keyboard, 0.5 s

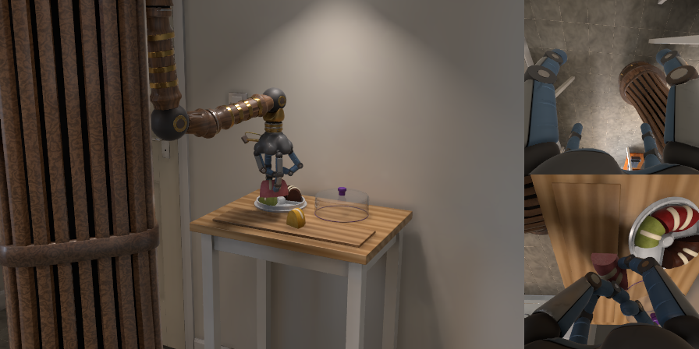R 36 550 2023, 0 100 -1, 96 1 30, 0, tips 0 27 140, 30 0 183, 0 34 125, -28 -1 182. L -674 401 2105, 0 100 0, 94 0 35, 195, tips 0 110 179, 110 0 179, 0 -110 179, -110 0 179. Camera 670, 0 25 97, 100 0 0

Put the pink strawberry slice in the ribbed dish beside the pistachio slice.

R> d35 f1 w70 q7
